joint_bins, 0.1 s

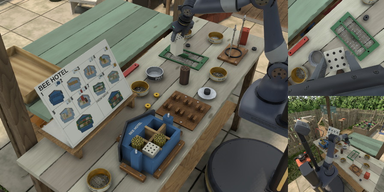R joints -11 30 76 -14 58 41, 594 62 211, 31 -14 -94, -40 -92 0, 51. Torso joints 509. Base. Camera -120 1369 1139, 43 -60 -67, -81 -58 0

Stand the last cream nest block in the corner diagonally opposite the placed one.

119 127 129 128 128 133 104 128 128 128 128
